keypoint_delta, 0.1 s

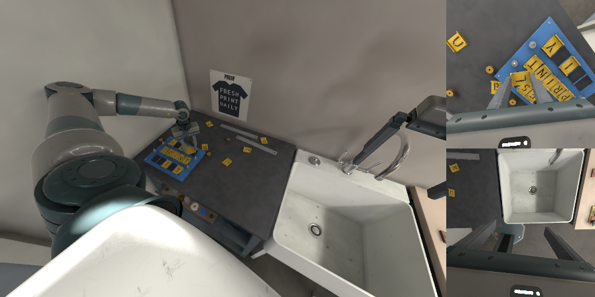R 391 294 182, 0 100 0, 78 0 -63, 128. L -186 637 561, 0 100 1, -91 1 -40, 48. Base. Head 39 48. Camera 710, 0 75 66, 100 0 0

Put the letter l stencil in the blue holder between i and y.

L445500458514500484486501512 B500500500
